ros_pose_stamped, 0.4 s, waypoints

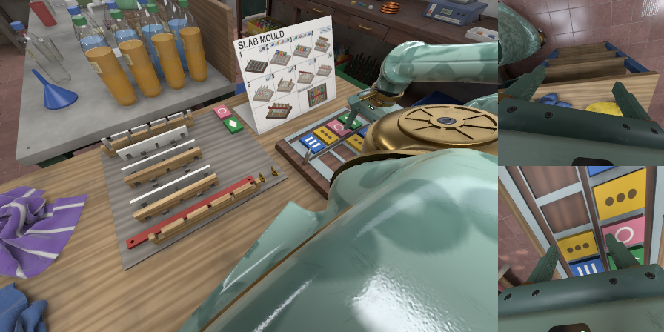R 163 -587 907, -1 -1 -100, 94 -33 0, 77. L 204 578 1012, 1 0 -100, 58 82 1, 110. Base. Head -48 54. Camera 136 -54 1311, 39 -44 -81, -74 -67 0
right_pose: {position: {x: 0.1626, y: -0.5874, z: 0.9073}, orientation: {x: 0.815, y: 0.580, z: -0.007, w: 0.003}}
right_gripper: {position: 0.0769}
left_pose: {position: {x: 0.2041, y: 0.5784, z: 1.0124}, orientation: {x: 0.302, y: 0.953, z: 0.001, w: 0.006}}
left_gripper: {position: 0.1100}
base: {forward: 0.0000, left: 0.0000, turn_left: 0.000}
head: {pan: -0.837, tilt: 0.943}

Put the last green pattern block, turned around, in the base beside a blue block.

right_pose: {position: {x: 0.2329, y: -0.5555, z: 0.9181}, orientation: {x: 0.926, y: 0.377, z: -0.003, w: 0.005}}
left_pose: {position: {x: 0.2045, y: 0.5780, z: 1.0125}, orientation: {x: 0.302, y: 0.953, z: 0.001, w: 0.005}}
